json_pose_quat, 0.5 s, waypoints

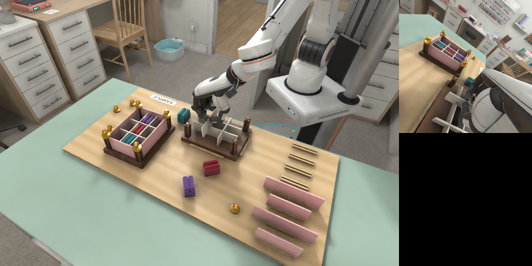R 597 162 71, -3 6 -100, 61 -79 -7, 0, tips 24 56 154, 26 76 156, 9 64 89, -15 61 80, -31 58 75. Camera 853 740 632, -25 -67 -70, -94 35 1
{"arm": {"position": [0.597, 0.162, 0.071], "rotation": [0.033, -0.947, -0.321, 0.007], "gripper": 0.000, "thumb": [0.024, 0.056, 0.154], "index": [0.026, 0.076, 0.156], "middle": [0.009, 0.064, 0.089], "ring": [-0.015, 0.061, 0.080], "little": [-0.031, 0.058, 0.075]}}

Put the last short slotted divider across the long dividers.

{"arm": {"position": [0.596, 0.162, 0.067], "rotation": [0.002, -0.947, -0.321, -0.005], "thumb": [0.026, 0.062, 0.151], "index": [0.027, 0.070, 0.153], "middle": [0.009, 0.063, 0.089], "ring": [-0.015, 0.061, 0.079], "little": [-0.030, 0.058, 0.076]}}
